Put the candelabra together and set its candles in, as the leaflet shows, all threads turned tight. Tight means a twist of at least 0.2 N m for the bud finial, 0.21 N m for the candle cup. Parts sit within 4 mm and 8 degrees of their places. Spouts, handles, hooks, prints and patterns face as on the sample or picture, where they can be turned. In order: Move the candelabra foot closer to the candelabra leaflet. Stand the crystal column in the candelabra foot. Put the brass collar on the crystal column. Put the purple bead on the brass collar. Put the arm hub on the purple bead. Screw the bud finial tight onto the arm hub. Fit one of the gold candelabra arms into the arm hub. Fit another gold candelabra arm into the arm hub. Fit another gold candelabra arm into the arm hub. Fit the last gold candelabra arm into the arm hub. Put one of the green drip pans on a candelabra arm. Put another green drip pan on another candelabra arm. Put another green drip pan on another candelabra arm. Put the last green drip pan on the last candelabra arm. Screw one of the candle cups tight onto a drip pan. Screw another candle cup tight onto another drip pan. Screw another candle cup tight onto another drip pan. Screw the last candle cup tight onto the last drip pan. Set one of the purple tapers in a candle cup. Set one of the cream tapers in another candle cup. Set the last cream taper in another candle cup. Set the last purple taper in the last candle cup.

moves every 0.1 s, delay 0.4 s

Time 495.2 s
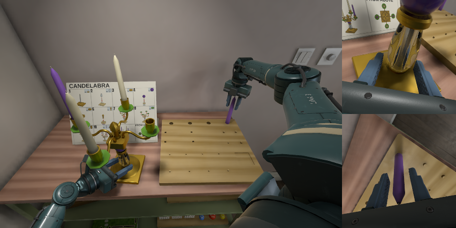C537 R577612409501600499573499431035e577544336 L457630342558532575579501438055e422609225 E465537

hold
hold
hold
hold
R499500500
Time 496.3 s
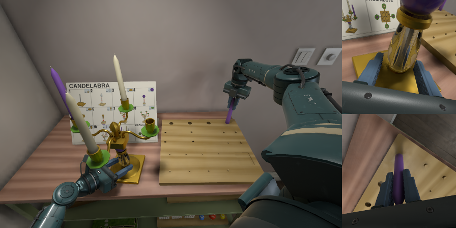C537 R577612409501600499573499432016e577544336 L457630342558532575579501438055e422609225 E465537

R500493500
hold
hold
R500501501
hold
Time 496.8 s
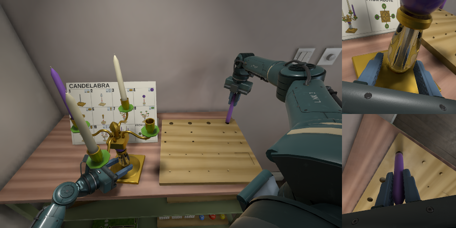C537 R577606409501600499573499432016e578542335 L457630342558532575579501438055e422609225 E465537

hold
R497493499502500500500
R494485497504500500500
R486474492506500501500
R477468486508500502500
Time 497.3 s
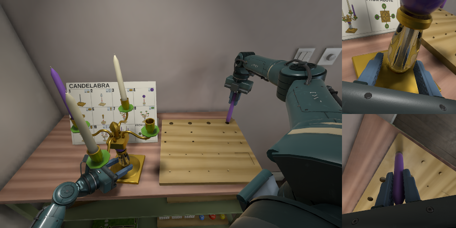C537 R577606409501600499573499432016e578542335 L457630342558532575579501438055e422609225 E465537

R470465481510500502500
R465464477509500501500
R462465475508499501500
R461467474507499501500
R460469473506500501500
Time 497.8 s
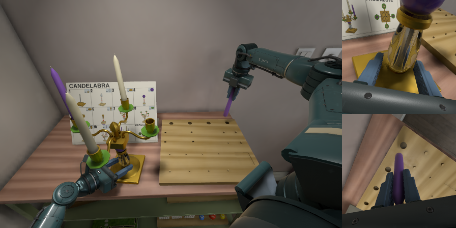C537 R570594405499599510573508432016e589538329 L457630342558532575579501438055e422609225 E465537

R460471473505500501500
R459471472504499501500
R459472472502499500500e492489506
R459473471501499500500e489486509
R459473471e486485511
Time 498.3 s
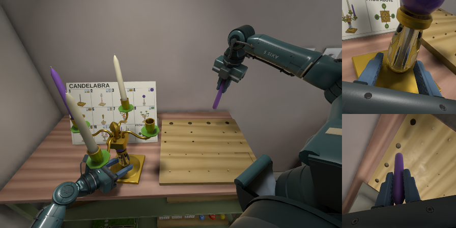C537 R550576391498597525572519434016e598538321 L457630342558532575579501438055e422609225 E465537

R459475470e480483514
R458475470e478480514
R458475470497500500500
R458476469496500500500
R458478469495499500500
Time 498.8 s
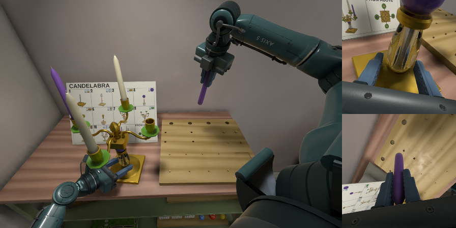C537 R529561375497596529573522435016e594533324 L457630342558532575579501438055e422609225 E465537

R457479467494499499500
R457481467492500499500e462474509
R456483466490500499500
R457488466488500499500
R460494468487499499500
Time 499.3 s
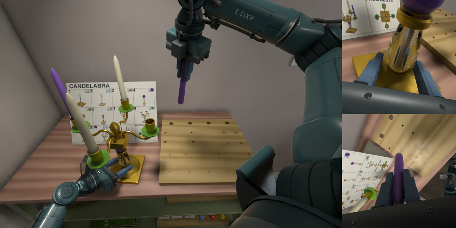C537 R507549359497597524573518435016e579522332 L457631342558532575579501438055e422609225 E465537

R471502477490499499500
R484509487493500500500
R495508495
hold
R500500501
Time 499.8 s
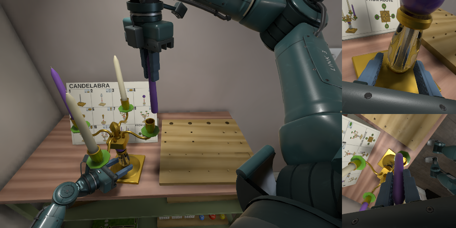C537 R487542342500600507574504433016e558511336 L457630342558532575579501438055e422609225 E465537

hold
R499501501
R500504501499500500500
R500507501
R501509501
R501509501
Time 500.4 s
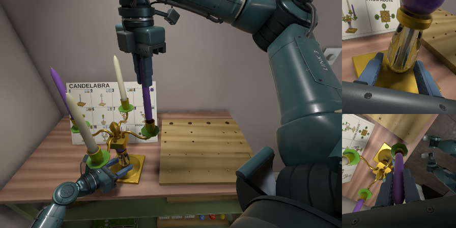C537 R483544339500600501574500433016e554511336 L457630342558532575579501438055e422609225 E465537

R501509501
R501509501
R500510500
R500511500
R500510501
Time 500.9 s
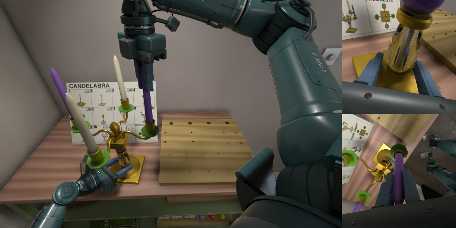C537 R483548339500600500574500433016e555513337 L457630342558532575579501438055e422609225 E465537

R500508501
R500505501
hold
hold
R499501501
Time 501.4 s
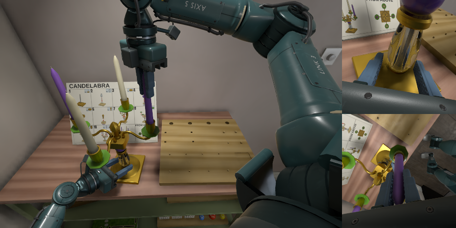C537 R484552339500600500574500432016e556515338 L457630342558532575579501438055e422609225 E465537

R498502501500500499516
hold
R498502501
hold
R500499501 L500505499
R504498505 L500500499499500500500
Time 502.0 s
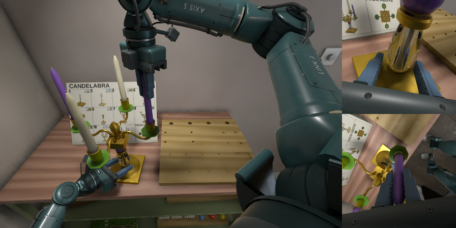C537 R483553339501600500574499433021e556515338 L457630342558532575579501438055e422609225 E465537

R510496511 L499494499500500500500
R519493518 L496492495
R526491518e521500495 L492493490500500500540
R528493497 L485495480500500500540
R526497470 L479493473500500500540
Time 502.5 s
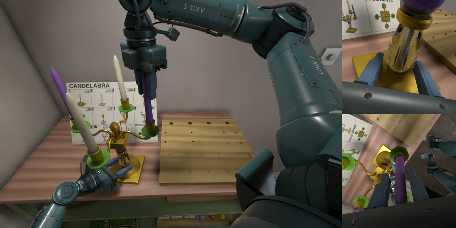C537 R484553340501600500574499433032e556515338 L457630342558532575579501438054e422609225 E465537

R518500452 L476492469500500500540
R511502445 L475492468500500500538
R507504444 L476493468
R506504444499500499540 L476493469
R505504444499500500540e496487496 L476492469
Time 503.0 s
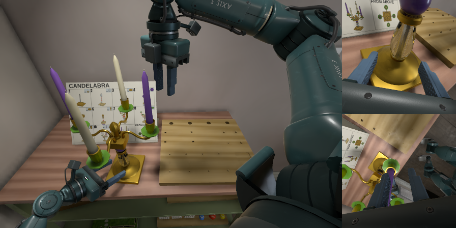C537 R497550337500600500574500433032e567516335 L449626332558532575579501439077e417609217 E465537

R504504444499500500540e493483496 L478493471
R505504446499500500540e489482495 L482495477
R506504451499500500540 L488497485
R505503463499500500540 L495499493
R504501476499500500539
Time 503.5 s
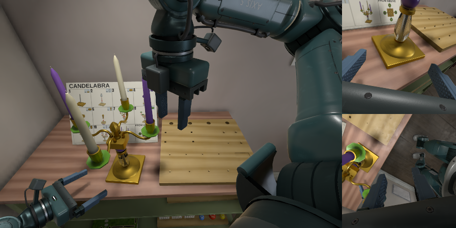C537 R501552308500600500574500433049e570513333 L437623315558533575579501439110e410608200 E465537

R501501488
R500500496
hold
R500500500500500500500
hold
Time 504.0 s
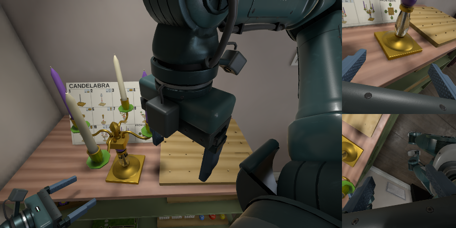C537 R504553289500600500574500433094e565505331 L432622310558532575579501439110e407606193 E465537

L499500500
hold
hold
L500500500
hold
hold
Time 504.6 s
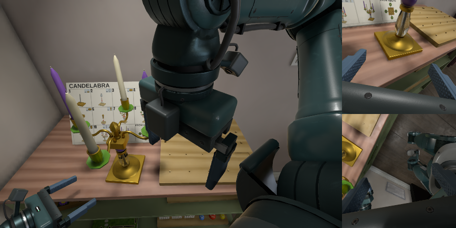C537 R503553288500600500574500433110e565505330 L432622310558532575579501439110e407606193 E465537

hold
hold
hold
hold
hold
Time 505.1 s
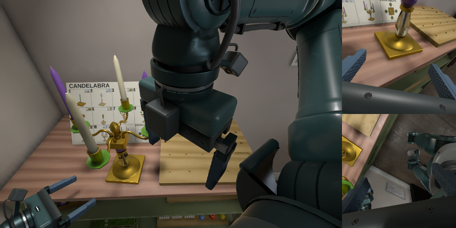C537 R503553288500600500574500433110e565505330 L432622310558532575579501439110e407606193 E465537

hold
hold
hold
hold
hold
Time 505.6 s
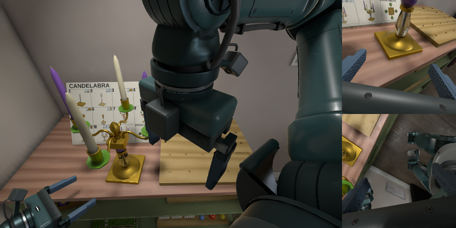C537 R503553288500600500574500433110e565505330 L432622310558532575579501439110e407606193 E465537

done
